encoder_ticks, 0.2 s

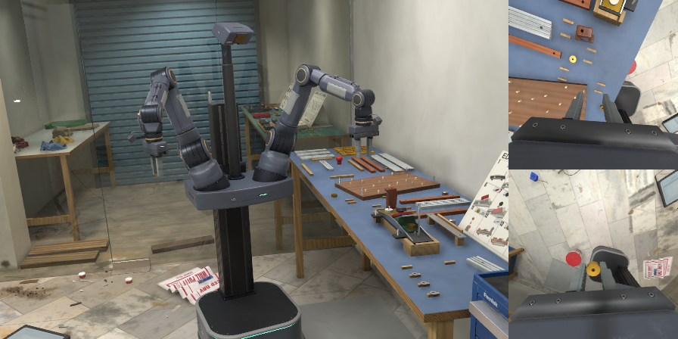R joints 19 -7 -7 109 -20 70 50, 298 -403 1073, 0 0 -100, -94 -34 0, 25. L joints -6 23 -28 79 -9 74 -18, 476 392 1071, 0 1 -100, 0 -100 -1, 35. Torso joints 532. Base. Camera 2116 -629 1499, -92 31 -24, 33 94 -6
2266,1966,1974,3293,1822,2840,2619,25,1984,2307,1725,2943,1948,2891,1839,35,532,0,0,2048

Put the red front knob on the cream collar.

2266,1966,1974,3293,1822,2840,2618,0,1983,2308,1725,2943,1948,2891,1839,35,532,-11,-15,2125
